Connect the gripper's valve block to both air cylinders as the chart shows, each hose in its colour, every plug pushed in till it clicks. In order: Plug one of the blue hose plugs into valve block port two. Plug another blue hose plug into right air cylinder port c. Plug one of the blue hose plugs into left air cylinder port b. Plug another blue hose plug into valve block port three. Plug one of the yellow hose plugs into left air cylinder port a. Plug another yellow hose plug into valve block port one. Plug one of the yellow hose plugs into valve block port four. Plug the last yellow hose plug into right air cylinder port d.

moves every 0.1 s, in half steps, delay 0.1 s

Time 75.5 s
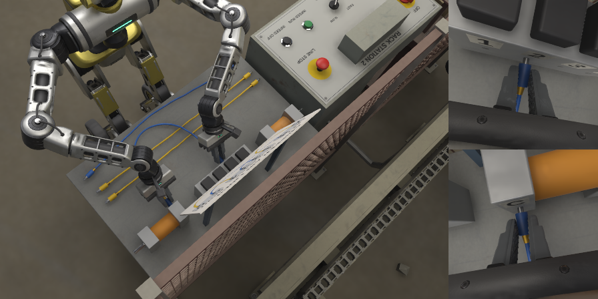C569 R481846332533587464426500432014e393784365 L522846370520585452428480434014e528783464

L520502480
R511500483
hold
hold
R504498493 L505502494
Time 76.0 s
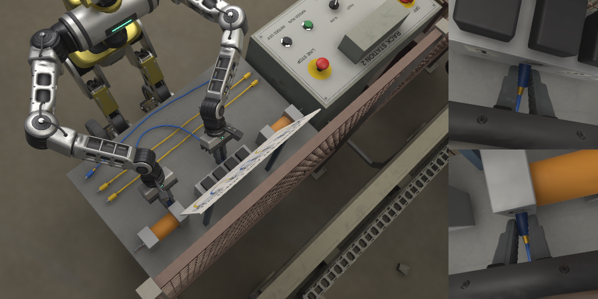C569 R481846331532588465426500432014e395784365 L523846369520586453428480434014e528784463

R497498500 L499502502
R496498502
L500500503
hold
hold
R497498500500500500516 L499500502500500500516
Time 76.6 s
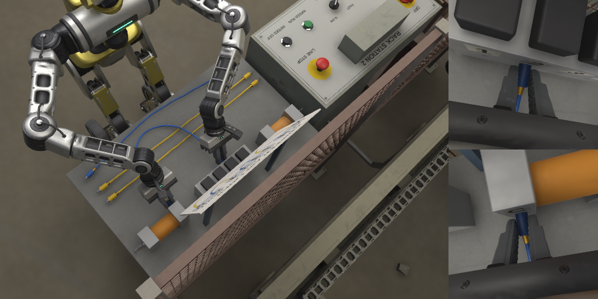C569 R481846331534587463427500432014e393784365 L523846369521585451427480434014e529783464

hold
hold
hold
R497492503 L499492504
R491478511 L495478512
